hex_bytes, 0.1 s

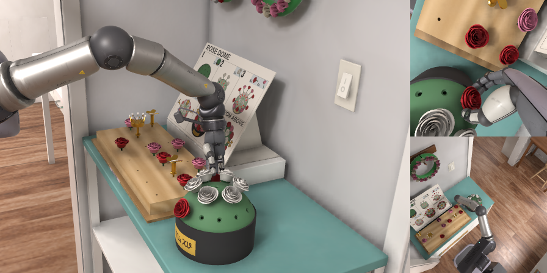R 36 545 1039, 8 59 -80, 9 80 60, 35, tips 11 14 104, 20 62 105, 5 61 104, -9 36 47. Base. Camera 1503, 1 39 92, 100 -3 0

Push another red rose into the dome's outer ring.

80780180E800800800BDE8027CF81080381F80B80081B810800800800800800800
